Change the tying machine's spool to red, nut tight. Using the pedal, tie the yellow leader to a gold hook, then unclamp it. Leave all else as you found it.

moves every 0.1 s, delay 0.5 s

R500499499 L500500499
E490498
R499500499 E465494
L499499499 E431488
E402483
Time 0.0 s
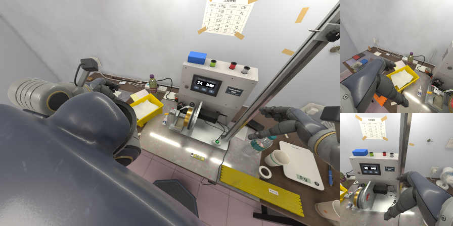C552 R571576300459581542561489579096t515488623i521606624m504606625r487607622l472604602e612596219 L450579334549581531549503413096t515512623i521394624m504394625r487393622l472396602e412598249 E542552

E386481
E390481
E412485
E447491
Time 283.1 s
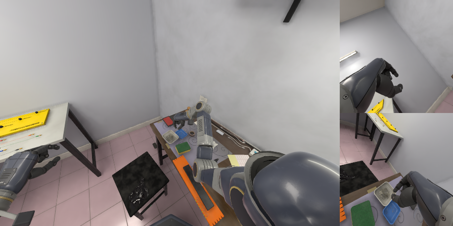C541 R511643376489599499412490546000t515537624i516557625m506544568r490542560l478541554e539625300 L397595302495565576504576436012t515473624i515434625m506456574r490460566l479461560e434633201 E477541

R473474468505504506500
R474474469505504505500
R474475469505504505500
R474475469504504506500
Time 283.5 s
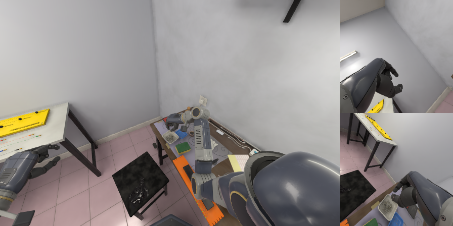C541 R499631363480598508416479551000t515537624i516557625m506544568r490542560l478541554e536631288 L397595302495565576504576436012t515473624i515434625m506456574r490460566l479461560e434633201 E477541

R474474469504505506500
R474474468505505505500
R473475468505504505500
R474476470505504506500
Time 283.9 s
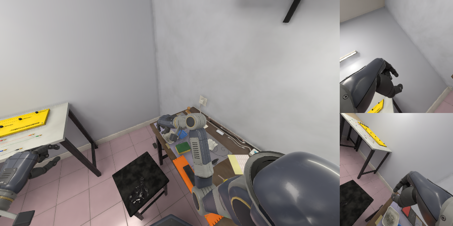C541 R487620349473595517422468554000t515537624i516557625m506544568r490542560l478541554e536634278 L397595302495565576504576436012t515473624i515434625m506456574r490460566l479461560e434633201 E477541

R479479474505504505500
R484483479503503504500
R491490488
R498496496501500501500
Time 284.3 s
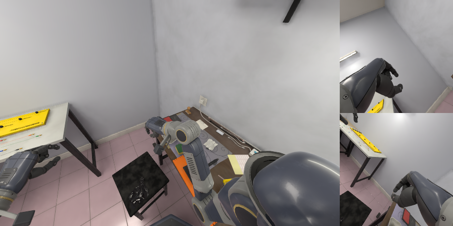C541 R475608336467591526429458557000t515537624i516557625m506544568r490542560l478541554e537635273 L397595302495565576504576436012t515473624i515434625m506456574r490460566l479461560e434633201 E477541

hold
hold
R501500500
hold
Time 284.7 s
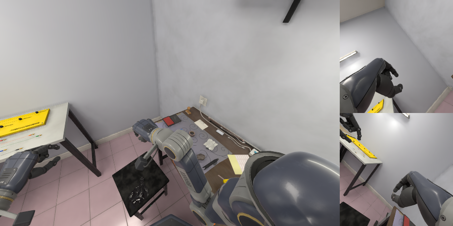C541 R466600326463587532435450558000t515537624i516557625m506544568r490542560l478541554e535635272 L397595302495565576504576436012t515473624i515434625m506456574r490460566l479461560e434633201 E477541

E508500
E532502
E564504
E589505
E595505
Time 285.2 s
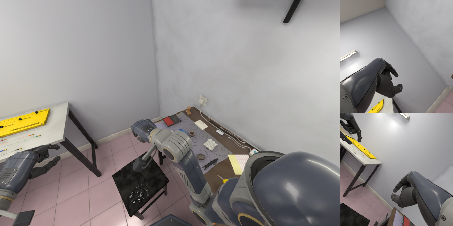C541 R465600325462586533435450558000t515537624i516557625m506544568r490542560l478541554e534635272 L397595302495565576504576436012t515473624i515434625m506456574r490460566l479461560e434633201 E477541

E579504
hold
hold
hold
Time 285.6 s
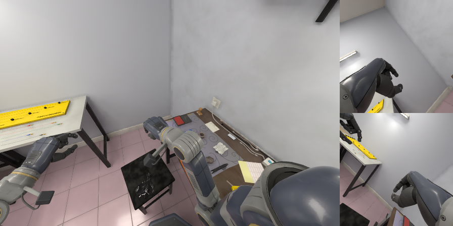C541 R482599330468586539446450567000t515537624i516557625m506544568r490542560l478541554e541635266 L410595318508565576493576436012t515473624i515434625m506456574r490460566l479461560e431633213 E487542

hold
hold
hold
hold
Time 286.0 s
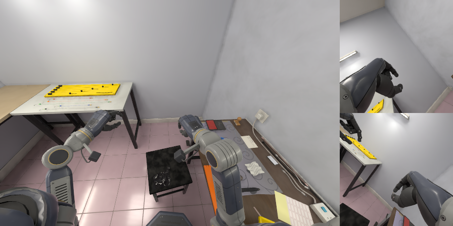C542 R514599331482586547469450581000t515537624i516557625m506544568r490542560l478541554e551635252 L443595342531565570474576441012t515473624i515434625m506456574r490460566l479461560e429632236 E505543

B500500499
B498499495
B495497489
B492496481
B489495474
B485493467
B482492461
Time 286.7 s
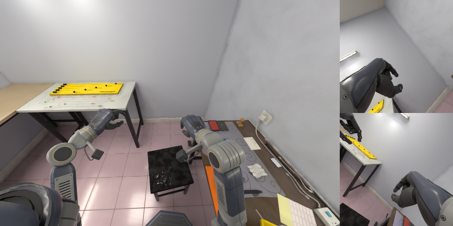C542 R515599331482587547471450581000t515537624i516557625m506544568r490542560l478541554e551635252 L444595343532565569473576441012t515473624i515434625m506456574r490460566l479461560e429632237 E506543

B480491455
B478490449
B475489443
B473488438
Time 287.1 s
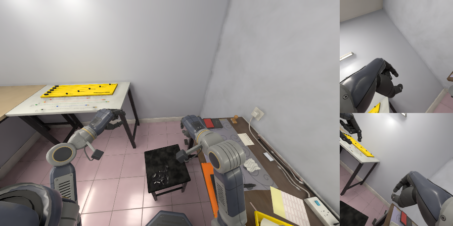C542 R515599331482587547471450581000t515537624i516557625m506544568r490542560l478541554e551635251 L444595343532565569473576441012t515473624i515434625m506456574r490460566l479461560e429632236 E506543

B471487433
B469486429
B467486426
B466486423
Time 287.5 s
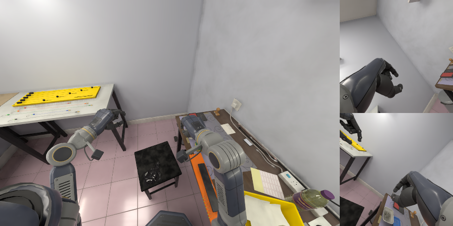C542 R515599331482587547470450581000t515537624i516557625m506544568r490542560l478541554e551635251 L444595343532565569473576441012t515473624i515434625m506456574r490460566l479461560e429632236 E506543

B465485421
B465485419
B464485418
B464485418
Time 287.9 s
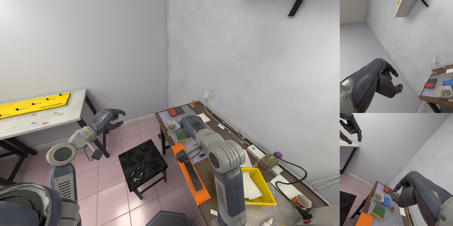C542 R515599331482587547471450581000t515537624i516557625m506544568r490542560l478541554e551635251 L444595343532565569473576441012t515473624i515434625m506456574r490460566l479461560e429632236 E506543

B464484418
B464485418
B464485420
B466485423
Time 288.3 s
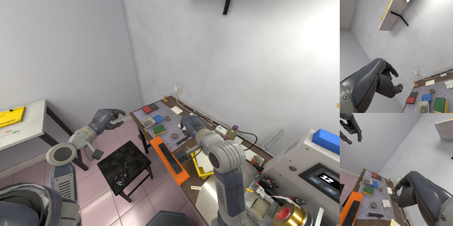C542 R515599331482586547471450581000t515537624i516557625m506544568r490542560l478541554e551635251 L444595343532565569473576441012t515473624i515434625m506456574r490460566l479461560e429632237 E506543

B467486425
B468487428
B470487432
B473488437
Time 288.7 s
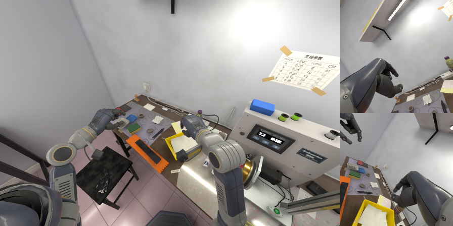C542 R515599331482586547471450581000t515537624i516557625m506544568r490542560l478541554e550635251 L444595343532565569473576441012t515473624i515434625m506456574r490460566l479461560e429632236 E506543

B475489442
B477489447
B479490453
B482492459
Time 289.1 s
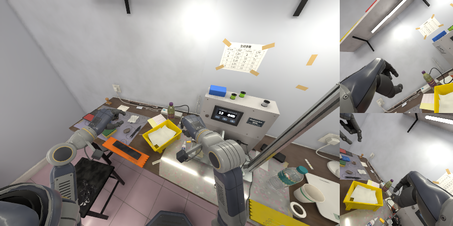C542 R515599331482586547471450581000t515537624i516557625m506544568r490542560l478541554e550635252 L444595343532565569473576441012t515473624i515434625m506456574r490460566l479461560e429632237 E506543

B485493466
B488494472
B491496479
B495498486
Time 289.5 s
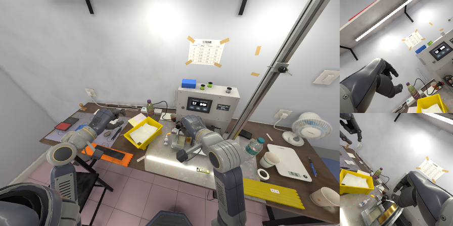C542 R515599331482586547471450581000t515537624i516557625m506544568r490542560l478541554e551635252 L444595343532565569473576441012t515473624i515434625m506456574r490460566l479461560e429632237 E506543

B498499494
hold
hold
hold
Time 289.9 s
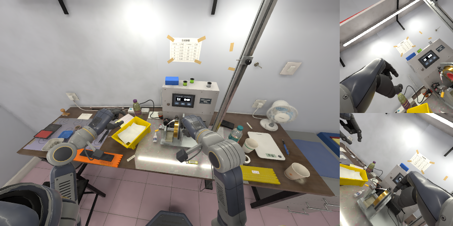C542 R515599331482586547471450581000t515537624i516557625m506544568r490542560l478541554e551635252 L444595343532565569473576441012t515473624i515434625m506456574r490460566l479461560e429632237 E506543

hold
hold
hold
hold
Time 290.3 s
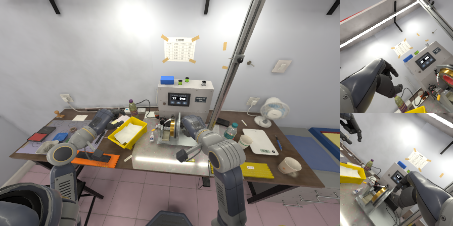C542 R515599331482586547471450581000t515537624i516557625m506544568r490542560l478541554e551635252 L444595343532565569473576441012t515473624i515434625m506456574r490460566l479461560e429632237 E506543

hold
R501503499e500503500 L501503499e500503500
R501508499e500509500 L501508499e500509500
R501513499e500514501 L500513498e499514500
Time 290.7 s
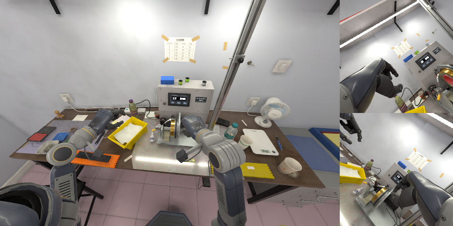C542 R515599331482586547471450581000t515537624i516557625m506544568r490542560l478541554e551635252 L444595343532565569473576441012t515473624i515434625m506456574r490460566l479461560e429632237 E506543

R500517499e500518501 L500517498e499518500
R500521499e501521498 L501521499e503521500
R500526498e502522493 L501525499e513524502
R501523498e501521496 L501523499e508523501
R501521499e500521499 L500521499e503521501
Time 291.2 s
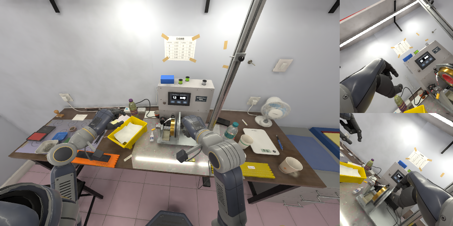C542 R515599331482586547471450581000t515537624i516557625m506544568r490542560l478541554e551634251 L444595343532565569473576441012t515473624i515434625m506456574r490460566l479461560e429632237 E506543

R501520499e500520500 L500521499e501520500
R500519499e500520501 L500519499e497519499
R500518499e500520501 L500518498e498519500
R501518499e499520501 L501518498e498519500
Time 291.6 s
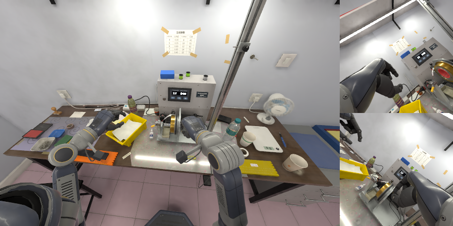C542 R515601331482587547470450581000t515537624i516557625m506544568r490542560l478541554e552634250 L444596343532564569473577441012t515473624i515434625m506456574r490460566l479461560e432632237 E506543

R501520499e500520500 L501519499e500520500
R500519499e500520501 L501519499e498519500
R501519499e500520501 L501519499e499520500
R501520499e500520500 L500520499e501521501
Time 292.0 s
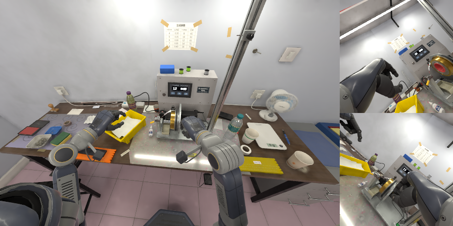C542 R515601331482586547471450581000t515537624i516557625m506544568r490542560l478541554e552634249 L444597343532565569473576441012t515473624i515434625m506456574r490460566l479461560e433632237 E506543

R501520499e500521499 L500520499e501521500
R500520499e500520500 L501520499e500520500
R500519499e500520501 L501519499e498519499
R501519499e500520501 L500519499e499520500
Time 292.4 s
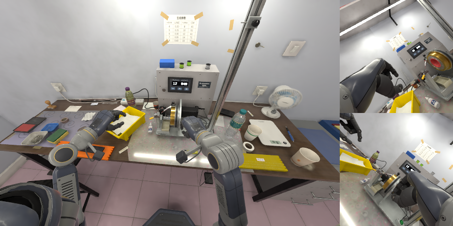C542 R515601331482586547471450581000t515537624i516557625m506544568r490542560l478541554e551634250 L444596343532565569473576441012t515473624i515434625m506456574r490460566l479461560e433632237 E506543

R501519499e500520501 L500519498e498520500
R500519499e499520501 L501519499e496520499
R500519499e499520501 L501519499e498520500
R500518499e499520503 L500517499e494519499
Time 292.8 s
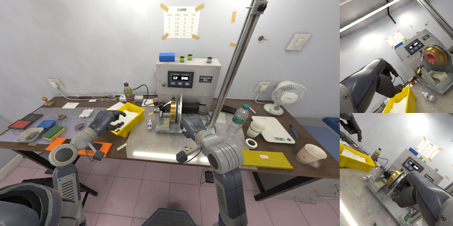C542 R515601331482586547471450581000t515537624i516557625m506544568r490542560l478541554e552634249 L444597343532564569473576441012t515473624i515434625m506456574r490460566l479461560e433633237 E506543

R501514499e498519508 L500513499e487517499
R501508499e498513507 L501508499e490511499
R500503499e499505502 L501503499e497505500
Le501501500
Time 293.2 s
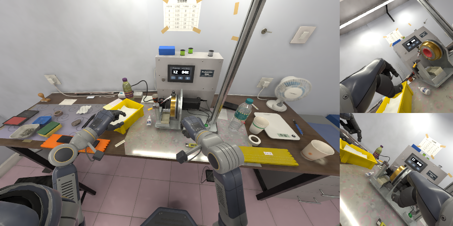C542 R515601331482586547471450581000t515537624i516557625m506544568r490542560l478541554e551634250 L444596343532565569473576441012t515473624i515434625m506456574r490460566l479461560e432632237 E506543

hold
hold
Lt503499501i499496501m500500501
Lt525487498i499479501m499499513r500499503l500500501
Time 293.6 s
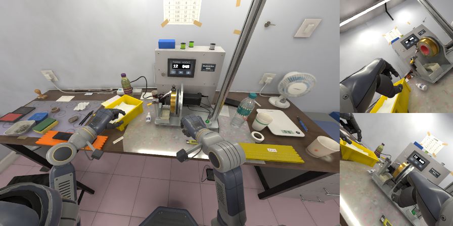C542 R515599331482586547471450581000t515537624i516557625m506544568r490542560l478541554e551634252 L444594343532565569473576441012t515473624i515434625m506456574r490460566l479461560e429632237 E506543

Lt545469487i501452493m497477542r499494530l500501511
Lt546452470i508438479m496427546r495456554l493481538
Lt523444458i511449473m497398514r492411537l482439539
Lt496451460i509474482m501420487r492409503l480419511
Lt489472476r499445481l487441490
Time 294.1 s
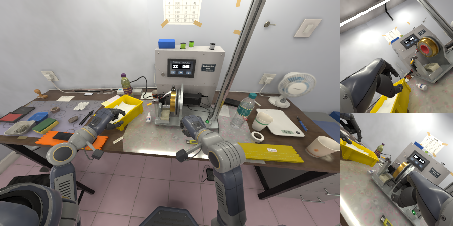C542 R515599331482586547471450581000t515537624i516557625m506544568r490542560l478541554e551634252 L444595343532565569473576441013t516473624i515433625m506456574r490460566l479461560e429632237 E506543

Lt492490492m502490491r501482487l496481489
Lt498504505i495518515m500514510r501498498l498496496
Lt495519512i491550527m499561519r502534516l501515509
Lt485533513i492578522m501596491r505582504l510551510
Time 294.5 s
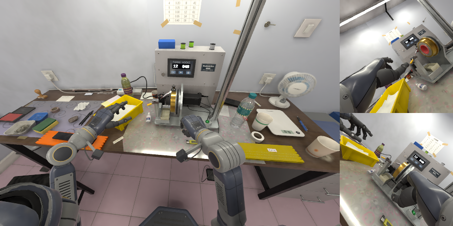C542 R515599331482587547471450581000t515537624i516557625m506544568r490542560l478541554e551634252 L444595343532565569473576441032t570425597i521369609m502387626r484416622l472441600e429632237 E506543

Lt473543504i497568509m502582457r507590464l518574483
Lt470539494i500538498r505556447l516557462
Lt480525495i500509498l511523464
Lt491511497i500504499m501502492
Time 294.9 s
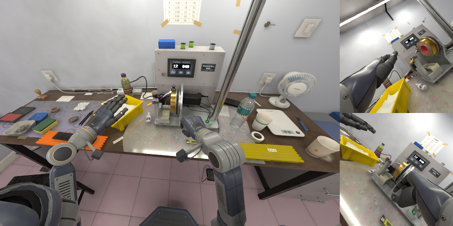C542 R515599331482587547471450581000t515537624i516557625m506544568r490542560l478541554e551635252 L444595343532565569473576441025t559399575i524364605m504354609r483362604l458384592e429632237 E506543

Lt496503499i500504499m501500495r500500497l501501494
L506499501t498502499l500500496
L517496507499502501500l500499496e494499512
L528493513497503502500t499501499l500499498e487497523
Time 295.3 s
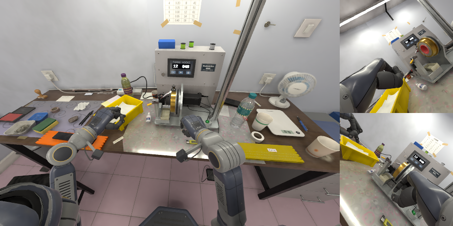C542 R515599331482587547471450581000t515537624i516557625m506544568r490542560l478541554e551635252 L444595343532565569473576441000t533443585i517446626m505455584r490459579l474459579e429632237 E506543

R501500499 L536492517497503502500t499500499e477493529
L540491519497504502500t499500499i500501500e471488534
L539491520497504502500e472485540
L532492521498503501500e480485539
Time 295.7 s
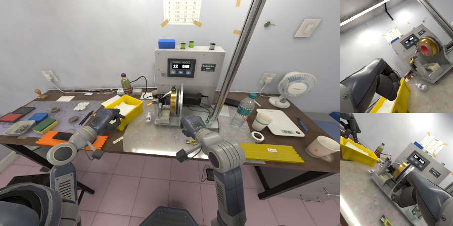C542 R515599331482586547471450581000t515537624i516557625m506544568r490542560l478541554e551635252 L445595344532565569473576441000t523455582i517451625m506456575r490459567l478462562e429632237 E506543

L520495523e488487531
L509498521
L503499515
L501499510
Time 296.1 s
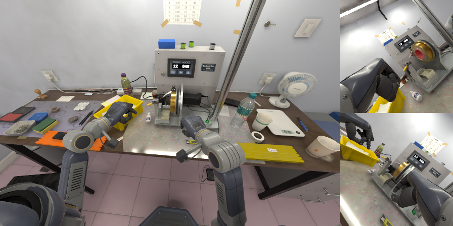C542 R515599331482587547471450581000t515537624i516557625m506544568r490542560l478541554e551635252 L460592351534569564467572439000t522456581i517452625m506456574r490459566l478461560e419629250 E506543

L501499508
L501499506
L501500503
hold
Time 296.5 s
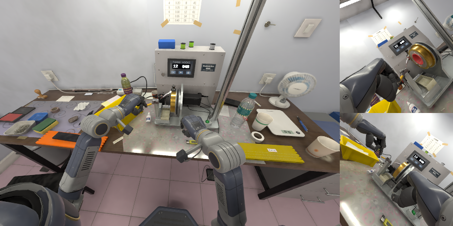C542 R515599331482586547471450581000t515537624i516557625m506544568r490542560l478541554e551635251 L469590361535571561465571439000t521456580i517452624m506456574r490459566l478461560e412623263 E506543

hold
L502504498
L504509498
L506510498
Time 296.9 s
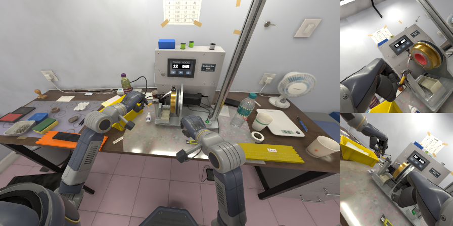C542 R515599331482586547471450581000t515537624i516557625m506544568r490542560l478541554e551635251 L469590365535571562465571439000t521456580i517452624m506456574r490459566l478461560e411622267 E506543

L508511499
L512512499
L512511498
L506507494i501503499
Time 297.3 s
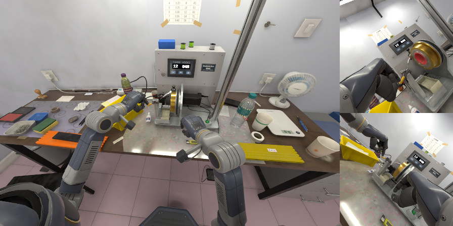C542 R515599331482587547471450581000t515537624i516557625m506544568r490542560l478541554e551635251 L470590365535570562465571439000t521456580i517452624m506456574r490459566l478461560e412622266 E506543

L500504490
L497502488i500503499
L496502488i499500500
L497502488501501500500i500499500
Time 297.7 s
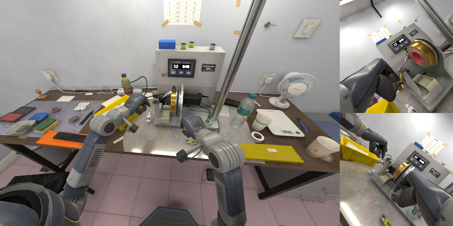C542 R515599331482587547470450581000t515537624i516557625m506544568r490542560l478541554e551635252 L472594365535570562466572439000t521456580i517450625m506456574r490459566l478461560e415625265 E506543

L498503488501501499500
L498503487501500499500e509506484
L499502488502500499500e509506485
L500500493i499498501e506503492
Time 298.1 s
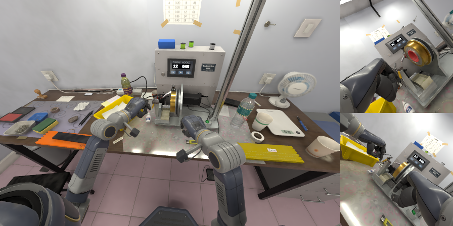C542 R515599331482587547471450581000t515537624i516557625m506544568r490542560l478541554e551635251 L472596361535570562465571439000t521456580i518453624m506456574r490459566l478461560e418627260 E506543

L500500497500500500500
L500500499
hold
R498500499499501500500 L498499498
